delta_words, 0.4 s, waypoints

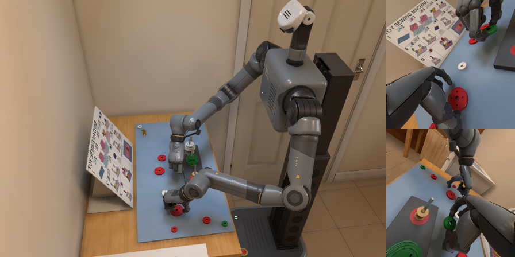R -45 1108 1078, -1 100 0, -14 0 -99, 16, tips 17 24 108, 26 68 109, 6 44 66, -13 41 59. L -54 1146 893, 2 100 -1, 93 -2 -37, 41, tips 17 -7 117, 27 -85 118, 6 -44 75, -13 -40 67. Base. Camera 1181, 1 63 78, 100 -2 0

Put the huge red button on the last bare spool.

R right 40 up 55 away 59 cw 4 tipright 1 close 15t501502499i500496499m500501499r500500500 L right 0 tipaway 0 close 1t500500500i500500500m500500500r500500500 B500500500
